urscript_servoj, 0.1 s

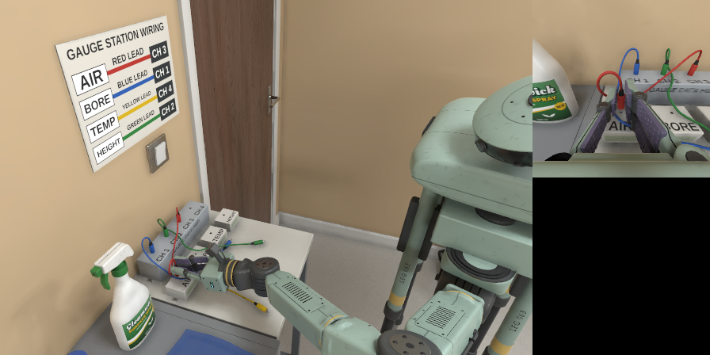R joints 5 109 101 114 -13 -37 78, 509 -624 82, 23 -95 -23, -97 -24 2, 11. Torso joints 608. Base. Camera 932 -78 780, -70 -46 -54, -55 83 0
servoj([0.0840, 1.9008, 1.7649, 1.9839, -0.2201, -0.6509, 1.3551])
rq_move(231)
set_torso([0.608])
set_base([0.000, 0.000, 0.0000])

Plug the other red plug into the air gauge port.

servoj([0.0860, 1.8666, 1.7611, 1.9837, -0.2106, -0.6628, 1.3791])
rq_move(255)
